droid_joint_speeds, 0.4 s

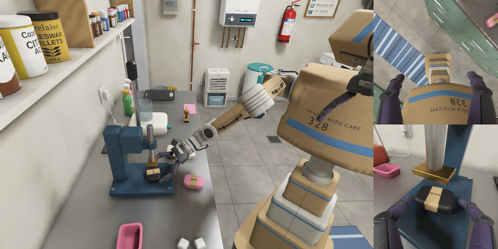R joints 102 -12 141 99 1 -53 -46, 594 -494 44, 86 -29 -42, -32 -95 -1, 95, tips 0 -56 146, 0 56 147. L joints 171 -8 -121 87 -41 76 -72, 300 3 356, 6 2 -100, -1 -100 -3, 126, tips 0 75 146, 0 -74 147. Torso joints 491. Camera 962 -16 663, -63 -55 -55, -67 74 3

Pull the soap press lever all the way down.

[0.19, -0.31, -0.51, 0.78, 0.97, -0.49, -0.52, 0.41, 0.000, 0.030, 0.000, 0.000, -0.030, 0.000, 0.02, -0.01, -0.03, -0.02, 0.05, 0.03, 0.02, 0.00, 0.000, 0.000, 0.000, 0.000, 0.000, 0.000, -0.007]
